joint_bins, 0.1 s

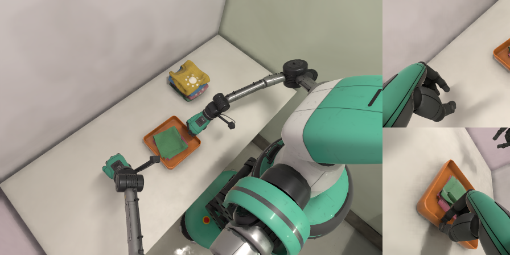R joints 63 43 -89 108 64 -39 -25, 410 -7 37, 22 -1 -98, 4 100 0, 0, tips 15 41 124, 17 53 125, 6 45 63, -10 43 56, -22 42 51. L joints 33 92 -44 123 58 -42 41, 451 343 160, 3 -1 -100, -100 9 -3, 10, tips 15 -29 124, 15 -65 125, 7 -43 74, -10 -40 66, -22 -39 60. Torso joints 277. Base. Camera 158 403 992, 26 -39 -88, -72 -69 10

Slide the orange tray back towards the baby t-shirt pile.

127 134 128 134 127 129 127 0 128 128 128 128 128 128 128 128 128 128 128 128 128 128 128 128 128 128 128 128 128 128 26 128 128 128 128 128 128 128 128 128 128 128 128 128 128 128 128 128 128 128
